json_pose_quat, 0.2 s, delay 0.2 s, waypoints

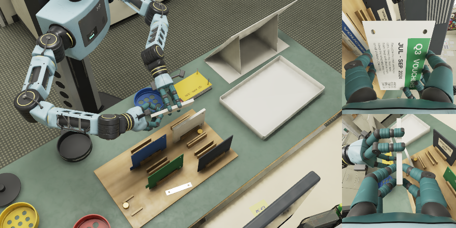R 554 -310 241, 36 78 -51, 66 -60 -45, 4, tips 19 -9 130, 19 11 131, -19 11 130, -19 -10 130. L 598 -244 221, 66 -59 -46, 21 -43 88, 101, tips 19 58 131, 19 -59 131, -19 -58 131, -19 59 131. Base. Camera 911 -970 1297, -24 53 -81, 91 41 0
{"right": {"position": [0.554, -0.310, 0.241], "rotation": [0.371, -0.831, -0.253, -0.329], "gripper": 0.004, "thumb": [0.019, -0.009, 0.130], "index": [0.019, 0.011, 0.131], "middle": [-0.019, 0.011, 0.130], "ring": [-0.019, -0.010, 0.130]}, "left": {"position": [0.598, -0.244, 0.221], "rotation": [0.454, 0.807, 0.277, 0.256], "gripper": 0.101, "thumb": [0.019, 0.058, 0.131], "index": [0.019, -0.059, 0.131], "middle": [-0.019, -0.058, 0.131], "ring": [-0.019, 0.059, 0.131]}, "base": [0.000, 0.000, 0.000]}

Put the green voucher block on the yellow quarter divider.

{"right": {"position": [0.544, -0.329, 0.254], "rotation": [0.372, -0.830, -0.253, -0.330], "gripper": 0.005, "thumb": [0.019, -0.011, 0.130], "index": [0.019, 0.013, 0.131], "middle": [-0.019, 0.013, 0.131], "ring": [-0.019, -0.012, 0.130]}, "left": {"position": [0.597, -0.243, 0.221], "gripper": 0.084, "thumb": [0.019, 0.034, 0.133], "index": [0.019, -0.020, 0.132], "middle": [-0.019, -0.021, 0.133], "ring": [-0.019, 0.020, 0.132]}}
